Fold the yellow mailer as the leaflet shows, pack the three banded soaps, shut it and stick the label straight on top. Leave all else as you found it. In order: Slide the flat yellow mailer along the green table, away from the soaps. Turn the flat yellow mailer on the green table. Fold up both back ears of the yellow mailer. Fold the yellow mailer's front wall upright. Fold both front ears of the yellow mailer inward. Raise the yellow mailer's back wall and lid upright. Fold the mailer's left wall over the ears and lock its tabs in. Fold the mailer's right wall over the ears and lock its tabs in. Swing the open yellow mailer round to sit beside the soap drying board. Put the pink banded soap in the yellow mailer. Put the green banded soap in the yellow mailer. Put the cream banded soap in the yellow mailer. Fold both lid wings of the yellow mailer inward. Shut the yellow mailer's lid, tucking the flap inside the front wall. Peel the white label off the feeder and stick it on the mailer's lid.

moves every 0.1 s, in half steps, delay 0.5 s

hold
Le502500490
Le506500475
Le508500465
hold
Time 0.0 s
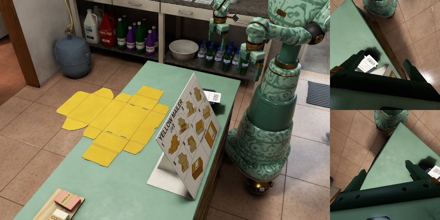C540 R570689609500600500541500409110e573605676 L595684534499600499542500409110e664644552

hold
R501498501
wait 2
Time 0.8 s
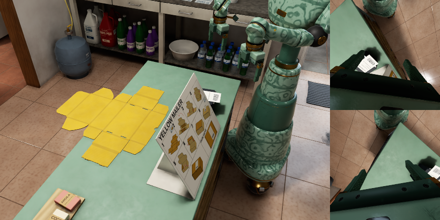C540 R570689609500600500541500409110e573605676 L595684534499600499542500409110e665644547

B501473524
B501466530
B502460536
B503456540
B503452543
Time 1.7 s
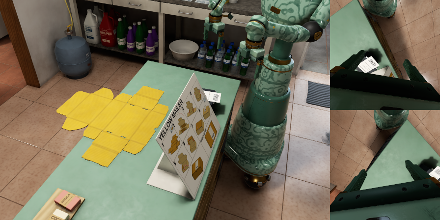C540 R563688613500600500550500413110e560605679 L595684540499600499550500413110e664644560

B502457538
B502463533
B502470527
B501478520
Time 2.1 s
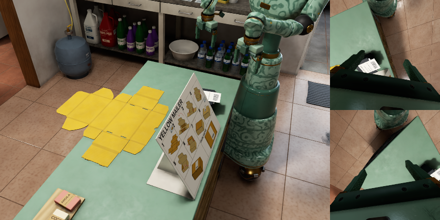C540 R554688617500600500560500420110e542605682 L595684549499600499561500421110e660644578

B500486512
B500493506
B503490509
B508479519
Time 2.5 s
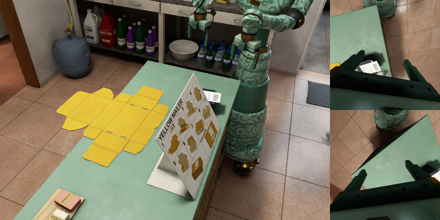C540 R545689619500600500569500428110e526605683 L594684556500600499569500428110e655644592

B512465531
B516455539
B518450544
B518450545
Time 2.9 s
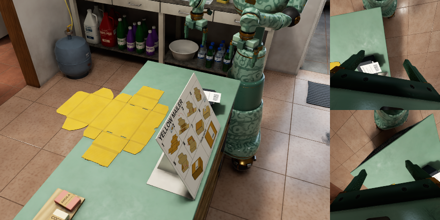C540 R542689620500600500572500431110e520605683 L593684559500600499572500431110e653644597

B516455540
B512465531
B508478520
hold
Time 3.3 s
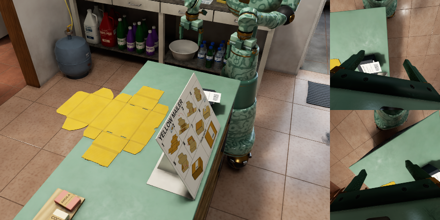C540 R533688618500600500577500437110e506605679 L589684561499600499578500437110e645644604

hold
B500499501
B500498502
B501497503
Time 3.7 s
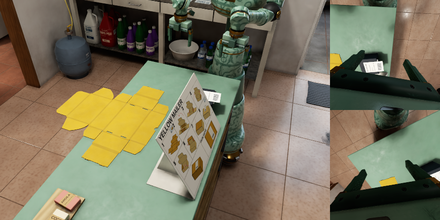C540 R519689614500600500584500446110e487605671 L582684564500600499584500446110e634644613

B501496503
B502495504
B502494505
B502494506
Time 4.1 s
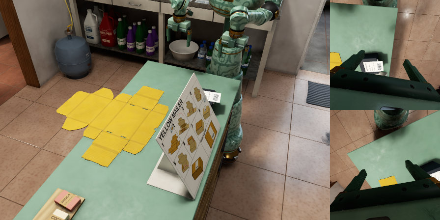C540 R519688613500600500585500447110e484605670 L582684564500600499585500448110e632644614

B502493506
B503492507
B503491508
B503491508
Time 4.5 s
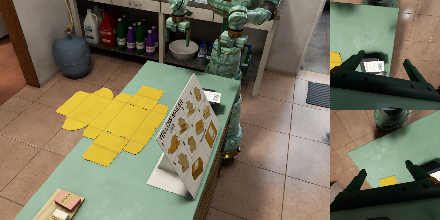C540 R517689612500600500586500448110e483605669 L581684564500600499586500449110e631644615

B503491508
B503490509
B503489509
B503489509
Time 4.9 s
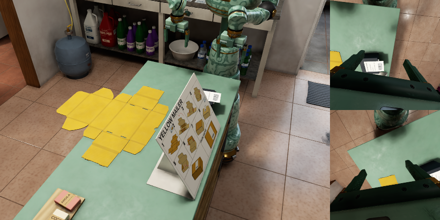C540 R515688611500600500586500450110e480605667 L580684564500600499587500450110e629644616

B503490509
B504490509
B504489509
B503489509
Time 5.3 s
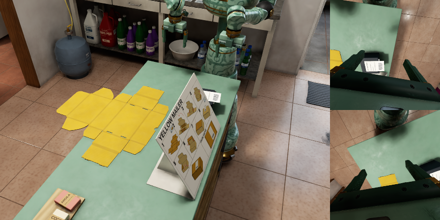C540 R513688610500600500588500452110e476605665 L578684565500600499588500452110e626644618

B503490509
B503490509
B503491509
B503491508
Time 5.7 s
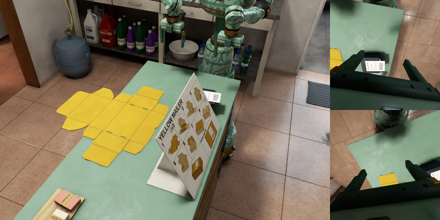C540 R510688609500600500589500454110e471605663 L577684565500600499589500455110e623644620

B503491508
B503492507
B503493506
B502493506
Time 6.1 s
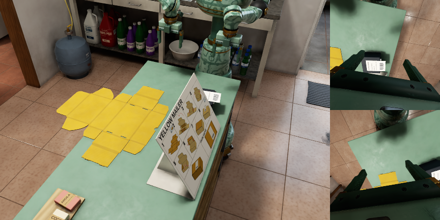C540 R507689608500600500590500457110e467605661 L575684566500600499590500457110e620644621

B502494506
B502495505
B501495504
B501496503
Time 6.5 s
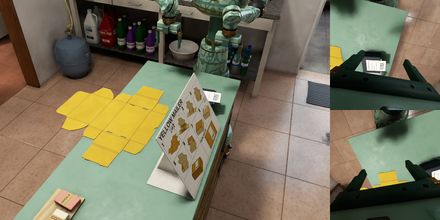C540 R505689606500600500591500459110e464605658 L574684566500600499591500459110e617644622

B501497502
hold
B500499501
hold
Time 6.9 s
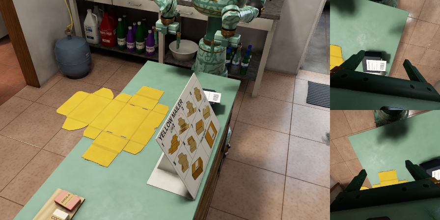C540 R503688605500600500592500460110e461605656 L573684566500600499592500461110e616644623

hold
hold
hold
hold
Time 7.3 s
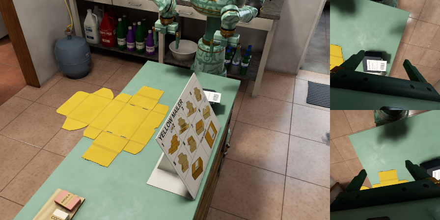C540 R502689605500600500592500461110e460605656 L572684566500600499592500461110e615644624

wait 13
L499498499
L492496494496500501500
L482490490490500501500e510496485
L472486482486500502500e519494474
L462486478481500507500e524490467
L457486477477502508500e528488460
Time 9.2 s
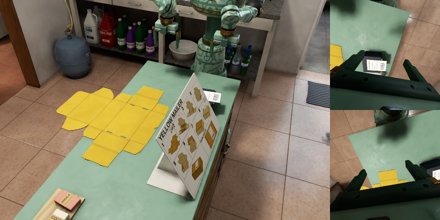C540 R503689605500600500592500461110e460605656 L572684566500600499592500462110e615644624

L454490480477502508500e534484454
L457498483476502509500e540480449
L465510489477504511500e545474446
L477524496480506511500e551470446
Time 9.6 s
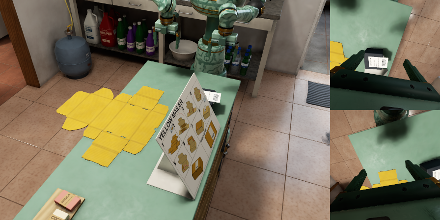C540 R503688605500600500592500461110e460605656 L569682564499600493592498462110e616643621

L494538503484506509500e554466449
L513548507488504508500e555462451
L534558509493502507500e558460454
L552564511e558460459
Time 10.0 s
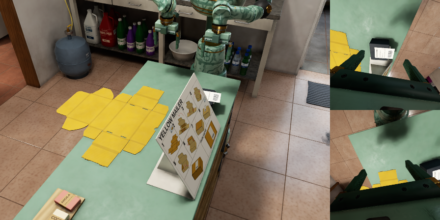C540 R503689605500600500592500461110e460605656 L559681559494597477592496461110e623640611

L566564512503500503500e556460466
L573558511506498503500e552462473
L575552509506498500500e546464479
L569542509506496500500e537470484
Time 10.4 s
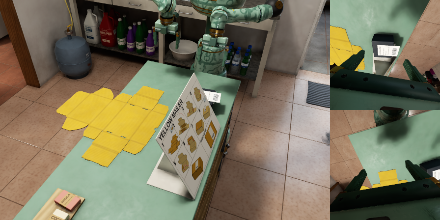C540 R503688605500600500592500461110e460605656 L557688560488593465591497458110e633633601

L559532507506496500500e530476488
L542520507e520482492
L524510505503498500500
hold
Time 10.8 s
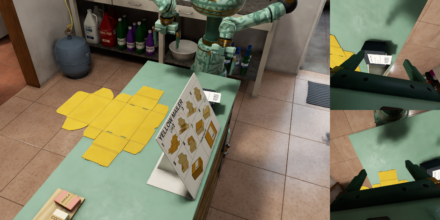C540 R503688605500600500592500461110e460605656 L570702562486593465591499459110e644625594

L501500501501500499500
hold
L500500500
hold
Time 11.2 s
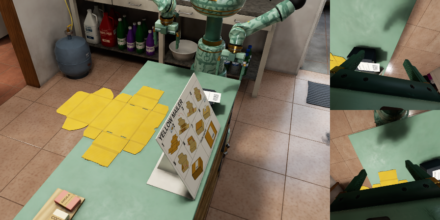C540 R503688605500600500592500461110e460605656 L583709563486594468592500461110e651620591

R504500502500502497500
R510500502500508494500
R518500502502516490500e500500500
R528500504505522485500e500498497
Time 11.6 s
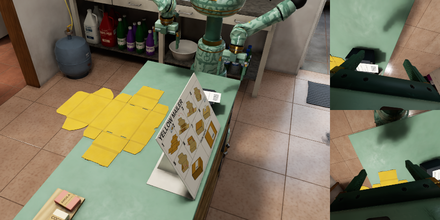C540 R503689605500600500592500461110e460605656 L584709564487594469592500462110e651619591

R537500504505530479500e500500500
R547500503506538475500e500504503
R554496502509546469500e500504503
R562490499512554464500e500504503
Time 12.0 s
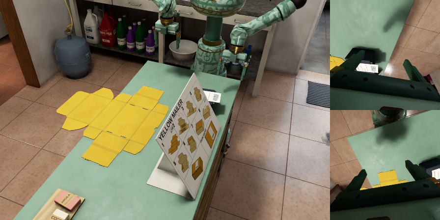C540 R504689605503600500590498457110e460606656 L584709563487594469592500462110e651619591

R567482492517562459500e500502503
R568476485521570455500e501506504
R569470477527578453500e500506506
R565462467533584450500e500506506
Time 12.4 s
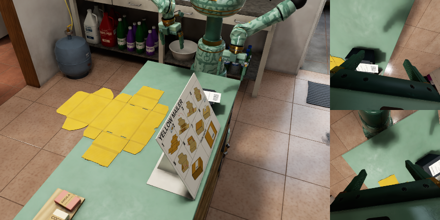C540 R513689605519598502576486437110e460606656 L584710563487594469592500461110e651620591

R559456455538592445500e500506506
R548450443544598442500e501508507
R532450432551600441500e501508507
R514450421557602435500e501510507
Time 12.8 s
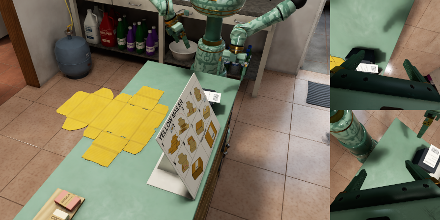C540 R526685603547588498533480408110e461607656 L584709563487594469592500462110e651620591

R494456415561606431500e501510507
R472464411564608428500e500510508
R450476412566608427500
R433492417567608426500
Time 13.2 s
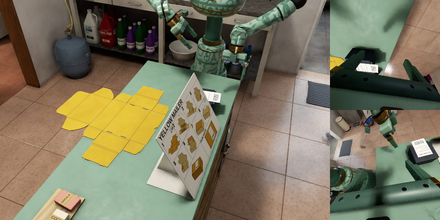C540 R538676592571567479463510407110e461608657 L584709563487594469592500462110e651619591

R417506430566608424500
R405522443566608424500
R398538462562606425500
R396550480559606428500
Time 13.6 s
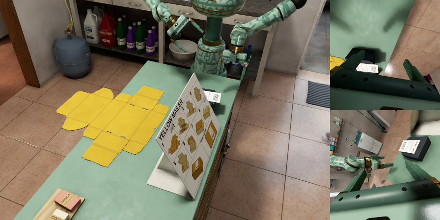C540 R535668574571546447434569471110e461609658 L584710563487594469592500461110e651620591

R400560498554602432500e503508506
R405566516551600438500e503504503
R414568531548596443500e503506503
R428566546545592449500e503506503
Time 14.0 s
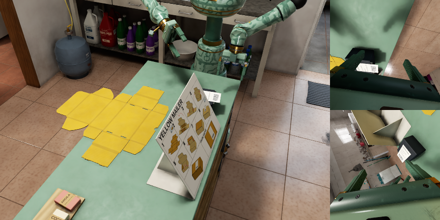C540 R517670561544545422490588546110e462611659 L584709563487594469592500462110e651620591

R439562555541586456500e501504501
R450556558536578463500e501504501
R463550560532572467500e501504501
R473542559531564471500e503502500
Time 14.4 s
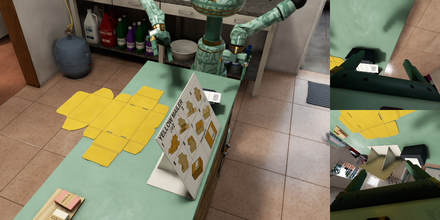C540 R496683561511562423567553552110e462612660 L584709563487594469592500462110e651620591

R479536556528556477500e503502500
R484528548523546484500e503502500
R492520541519536488500e501502499
R495512530514528492500
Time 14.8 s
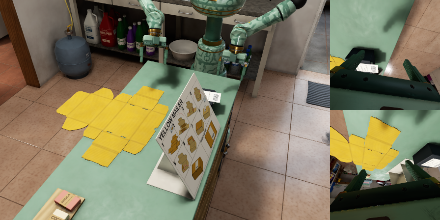C540 R484696573492581442598516509110e462614661 L584710564487594469592500461110e651620591

R495508521510518493500
R500504511506508497500
hold
R501500501500500500500
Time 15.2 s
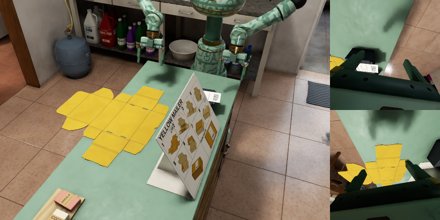C540 R480703584487591461596502473110e463614661 L584709563487594469592500462110e651619591

hold
hold
hold
hold
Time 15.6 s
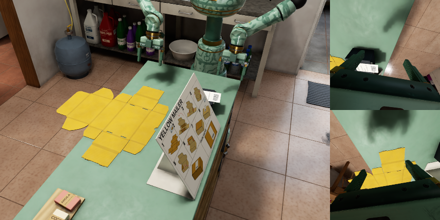C540 R480704588487594468592500462110e463615661 L584709563487594469592500462110e651619591

Re496502498 L500498500e503502497
R500498500 Le504504496
Re493506501 Le506508497
Re493508501 Le506508497
Re491510503 L500498503e507510496
Re491512503 Le509512495
Re489512502 Le509514495
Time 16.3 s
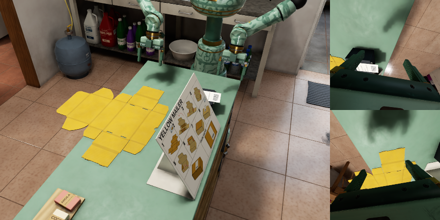C540 R480705588487594468592500462110e463615661 L584709563487594469592500462110e651620591

Re489514502 Le510516493
Re487516504 Le510516493
Re487518504 Le510518493
R499498501e487518504 Le510520493
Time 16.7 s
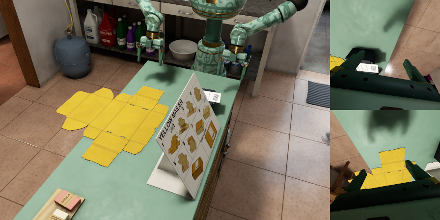C540 R480704588487594468592500462110e461616662 L584709564487594469592500461110e653621590

Re486520502 Le509520492
Re486520502 L500498500e510522490
R500498500e486522502 Le510524490
Re486524502 L499498499e510526490
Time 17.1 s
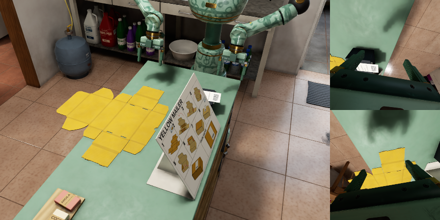C540 R480704587487594468593500462110e459619662 L584709564487594469592500461110e655625589

Re487524501 Le509526492
Re487522501 Le509524492
Re489522500 Le507524490
Re487524501 Le507524490
